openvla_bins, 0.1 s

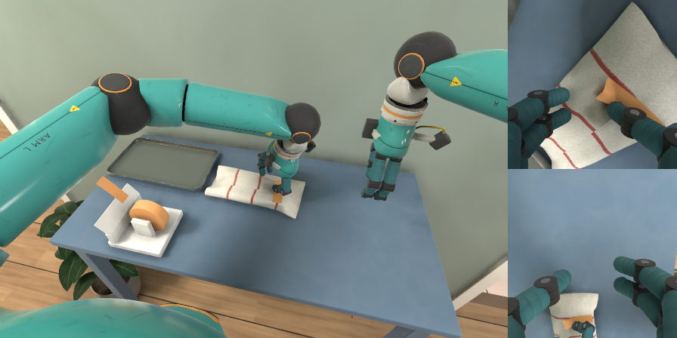R 231 25 525, -1 74 67, -26 65 -71, 41, tips 0 -30 145, 12 29 146, -12 29 147. L 46 28 686, -16 47 87, 42 83 -37, 35, tips 0 23 143, 12 -30 146, -12 -28 147. Base. Camera 539, 0 -72 -69

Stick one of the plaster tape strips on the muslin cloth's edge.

128 128 128 128 128 128 84 128 128 128 128 128 128 128 128 128 128 127 128 126 133 134 119 128 130 128 128 131 128 128 128 128 128 128 128
